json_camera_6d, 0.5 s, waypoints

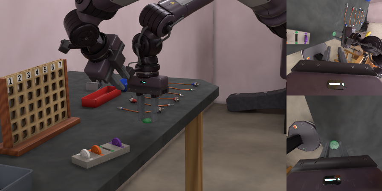R 13 62 1341, 1 97 23, -86 -11 50, 31. L -54 -38 1178, 39 52 76, 35 -85 41, 24. Camera 439, -3 -97 -25
{"right": {"position": [0.013, 0.062, 1.341], "rotation": [-0.515, 0.202, -0.833, -0.857, -0.108, 0.504], "gripper": 0.031}, "left": {"position": [-0.054, -0.038, 1.178], "rotation": [-0.854, -0.105, 0.509, 0.345, -0.846, 0.406], "gripper": 0.024}}

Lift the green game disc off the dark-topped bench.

{"right": {"position": [-0.012, 0.006, 1.270], "rotation": [-0.468, -0.260, -0.844, -0.856, -0.103, 0.507], "gripper": 0.000}, "left": {"position": [-0.054, -0.037, 1.178], "rotation": [-0.857, -0.104, 0.505, 0.340, -0.850, 0.402], "gripper": 0.024}}
